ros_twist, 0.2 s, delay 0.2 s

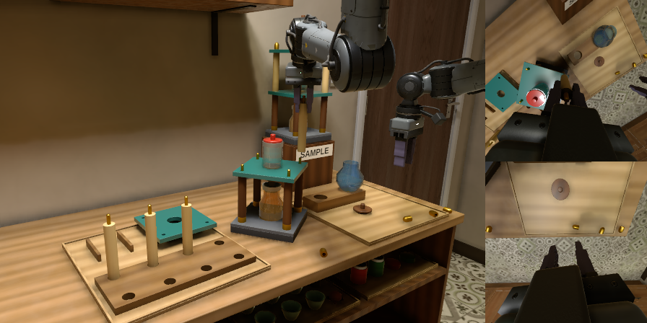R 241 -210 1001, 0 0 -100, 18 -98 0, 36. L 432 1 1143, 17 -19 -97, -72 -69 1, 22. Base. Camera -410 743 1292, 81 -52 -27, -54 -84 1

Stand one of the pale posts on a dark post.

right_twist: {linear: {x: 0.000, y: 0.000, z: 0.000}, angular: {x: 0.00, y: 0.00, z: 0.00}}
right_gripper: {position: 0.036}
left_twist: {linear: {x: -0.001, y: 0.001, z: -0.004}, angular: {x: 0.00, y: 0.00, z: 0.00}}
left_gripper: {position: 0.000}
cmd_vel: {linear: {x: 0.000, y: 0.000}, angular: {z: 0.00}}
